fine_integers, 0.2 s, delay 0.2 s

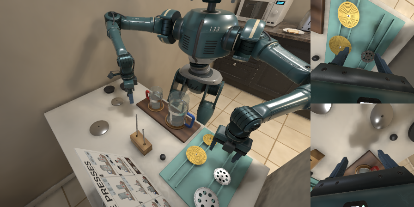R 431 -230 910, 0 0 -100, -68 -73 0, 90. L 485 297 894, 1 -1 -100, 5 100 -1, 76. Base. Camera 862 226 1424, -61 -40 -68, -55 83 0
43066,-22959,91022,-29203,11491,36,8962,48539,29665,89409,712,31349,-128,7581,0,0,0

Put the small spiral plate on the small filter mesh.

43049,-22943,91047,-29206,11492,42,8962,53522,33064,87788,701,31335,4,7581,4,-9,2
